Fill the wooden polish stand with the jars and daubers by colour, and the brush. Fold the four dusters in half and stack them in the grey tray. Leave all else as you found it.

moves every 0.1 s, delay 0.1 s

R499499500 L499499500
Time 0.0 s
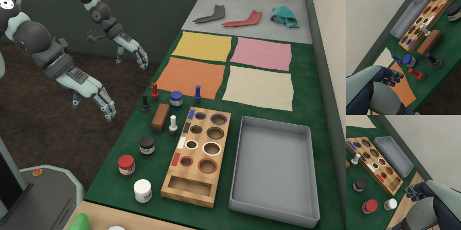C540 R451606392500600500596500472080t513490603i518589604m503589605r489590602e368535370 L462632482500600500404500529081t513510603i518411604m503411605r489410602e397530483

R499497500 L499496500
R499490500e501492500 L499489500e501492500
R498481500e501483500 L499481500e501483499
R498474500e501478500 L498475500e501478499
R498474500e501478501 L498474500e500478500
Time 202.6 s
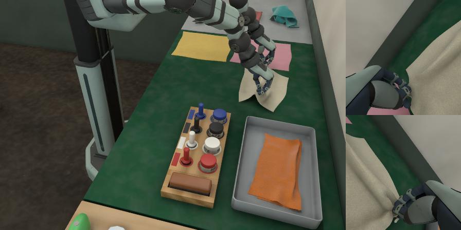C540 R578648467500600500596500472000t516537603i518548606m504534601r489538602e502559450 L592649512500600500404500528000t518454598i516447605m505473598r489461602e534551558

hold
Rt503535475
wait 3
R499497500t502533478i497474487m500498499 L499497500t500481487i501524490m500499501
R499494500t501528483i498477489m500500501 L499494500t499485491i501520492m500498502
R499491501t500525487i498480491m500501501 L498491501t498489494i501518494m500497503
R499490501t500522489i498481492 L498489501t498491495i501517494m500496502r500501500
R498487501t500520490i499482493m500502501 L498487501t496493497i499515495m499497502
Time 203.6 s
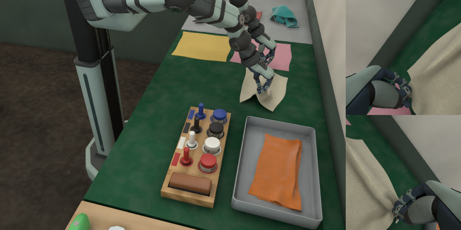C540 R578646467500600500596500472000t516537603i517548606m504533601r489538602e502558450 L592647512500600500404500528000t519454599i518447606m505472600r489461602e534550558

R498485501t500519491i499483493 L498484501t496494497m499497501
R499482501t499518492i497484494 L498482501i499514495
R498481501t498517492m500502501 L498480501t496495498m500498501
R498479501t498516492i497485494 L497480501t496496498i500513496
R497479502 L496479501
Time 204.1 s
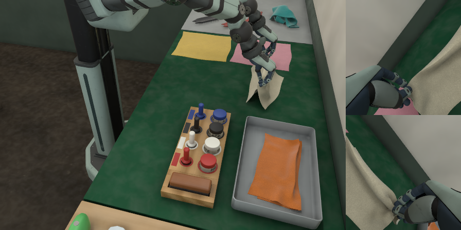C540 R577638467500600500596500471000t515538604i517548607m504534601r489538602e500553450 L591639512500600500404500528000t519455600i517446606m504468602r489462602e532544560

R496480502t499515493 L495480502
R495480501 L495480502
R494480502 L494480502t495496498
R493481502 L492481503
R492482502m500502502 L492481503
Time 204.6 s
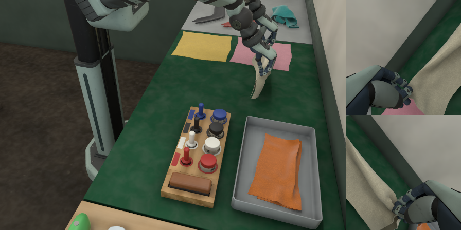C540 R576628468500600500596500472000t516538604i518548607m504534601r489538602e496546449 L589628512500600500404500528000t519456600i518447606m504467602r489462602e528536562

R492482503e494494497 L491482503
R492483503 L492484503
R493486503 L492486503
R494488502i499486494 L493488502
R495491502 L494491502
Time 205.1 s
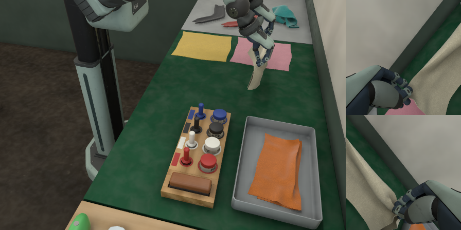C540 R572619469500600500596500472000t516538604i518548607m504534601r489538602e493541448 L585620514500600500404500529000t519456600i518447606m504467602r489462602e524529565

R496493501 L496493501
R497495501t499514494 L497495501
R498497501
hold
hold
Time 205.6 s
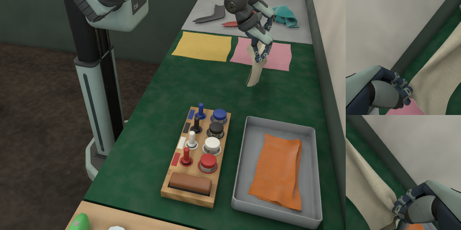C540 R571616469500600500596500472000t516538604i518549606m504535602r489538602e491539448 L584617514500600500404500528000t519456600i518447606m504467602r489462602e523527566

hold
L499499501
hold
hold
hold
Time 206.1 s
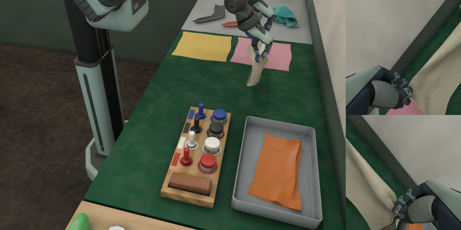C540 R571616469500600500596500472000t516538604i518549606m504535602r489538602e491539448 L584617514500600500404500528000t519456600i518447606m504467602r489462602e523527566

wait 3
R496499502 L497499502
R494499502 L494499502
R491498503500500499500 L491498503
R489498503 L488498504
R486498504 L486498505
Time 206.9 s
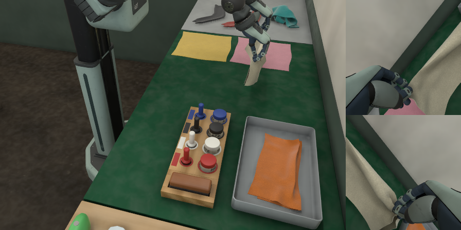C540 R568616470500600500596500472000t516538604i518549606m504535602r489538602e490538447 L581616515500600500404500528000t519456600i518447606m504467602r489462602e522526567

R483498505 L484498505e499496506
R481498506 L481498505
R479498507 L480498506
R479498507 L479498507500500501500
R479498507 L479497507
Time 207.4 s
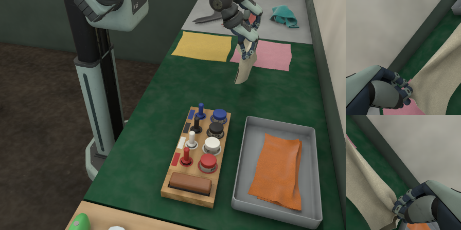C540 R559615472501600500596499472000t516538604i518549606m504535602r489538602e486535445 L573616518500600500404500528000t519456600i518447606m504467602r489462602e519522570

R481498506 L481498506
R483498505 L484498505
R487498504 L487498504
R489499504 L489499503
R492499503 L492499503
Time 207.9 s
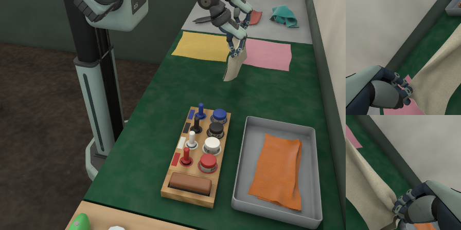C540 R551615475501600500596499472000t516538604i518549606m504535602r489538602e483533444 L564615520500600500404500528000t519456600i518447606m504467602r489462602e516518572

R494499502 L494499502
hold
R498499501
R499499501
hold
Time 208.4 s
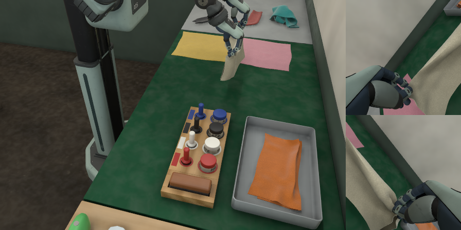C540 R549615475501600500596499472000t516538604i518549606m504535602r489538602e482532444 L562615521500600500404499528000t519456600i518447606m504467602r489462602e515518572

hold
L499499501
B500499500
B501495500
B502487500
B502477500
B503467500
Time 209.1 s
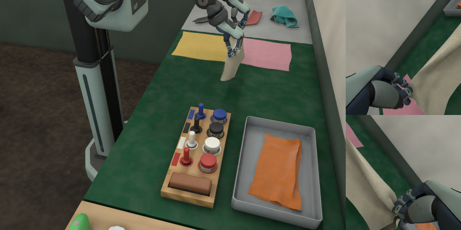C540 R549614474500600499596499472000t516538604i518549606m504535602r489538602e482532441 L562615519499600500404499528000t519456600i518447606m504467602r489462602e514518570

B504459500
B506452500
B506447500
B506442500
B507438500
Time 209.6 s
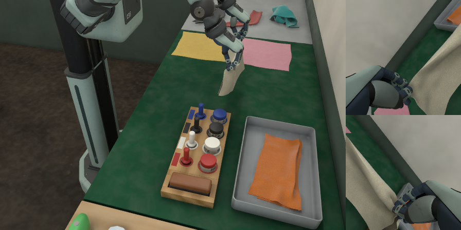C540 R544615451500600500596500472000t516538604i518549606m504535602r489538602e477532419 L558615496500600500404499528000t519456600i518447606m504467602r489462602e510518548

B507435500
B507435500
B507435500
B507437500
B507440500
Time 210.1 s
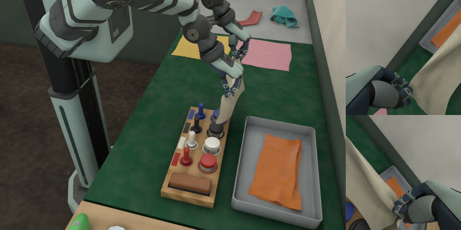C540 R537615417500600500596500472000t516538604i518549606m504535602r489538602e471532386 L551615463500600500404499528000t519456600i518447606m504467602r489462602e503518514

L499500502499500500500 B506445500
B505451500
B504457500
B504465500
L500499503 B503474500
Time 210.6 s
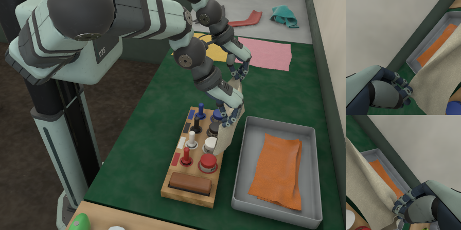C540 R532615389500600500596500472000t516538604i518549606m504535602r489538602e465532358 L545615435499600500404499528000t519456600i518447606m504467602r489462602e498518487

B502483499
B501492500
hold
hold
hold
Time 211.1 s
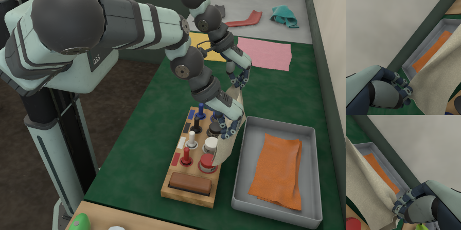C540 R530615382500600500596500472000t516538604i518549606m504535602r489538602e464532350 L544615427499600500404499528000t519456600i518447606m504467602r489462602e496518479

hold
hold
hold
hold
hold
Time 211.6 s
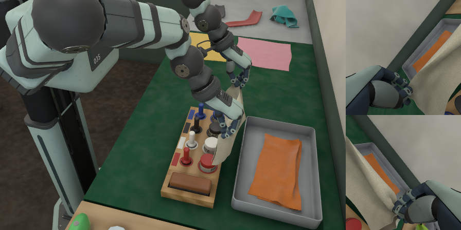C540 R530615382500600500596500472000t516538604i518549606m504535602r489538602e463532350 L544615427499600500404500528000t519456600i518447606m504467602r489462602e496518479

hold
hold
R499501500 L499501500
R498503500 L498503500
R498506500 L498506499
